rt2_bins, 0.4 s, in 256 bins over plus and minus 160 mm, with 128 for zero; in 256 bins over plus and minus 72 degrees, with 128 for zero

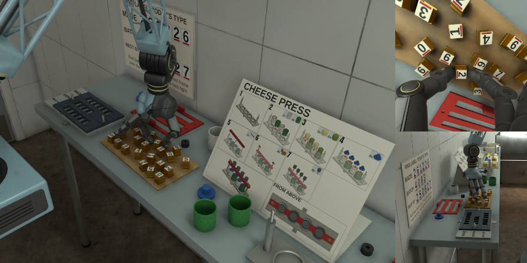R 588 51 39, -3 4 -100, -42 91 5, 23, tips 0 -25 176, 30 123 159, 0 22 178, -30 123 159. Camera -25 -728 735, 59 58 -56, 71 -71 1

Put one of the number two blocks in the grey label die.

0 128 128 128 128 128 128 253 128 132 127 128 128 128 128 122 127 128 128 128
